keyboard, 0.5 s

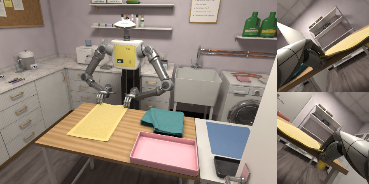R -339 722 1397, -18 69 -70, -17 -73 -66, 7, tips 17 39 135, 25 62 136, 7 63 136, -11 58 132. L -97 722 1333, -19 68 -71, 17 73 66, 0, tips 19 -50 131, 25 -65 134, 6 -61 134, -11 -62 131. Base. Camera 730, 1 40 92, 100 -2 0

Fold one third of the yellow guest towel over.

R> r2 s1 i4 l1 x7 thumb 0 8 -2 index -1 -6 -2 middle -1 -5 -1 ring 0 -6 -1 L> d1 r2 s1 i4 l1 thumb 1 -2 -1 index 0 1 0 middle 0 2 0 ring 0 1 0
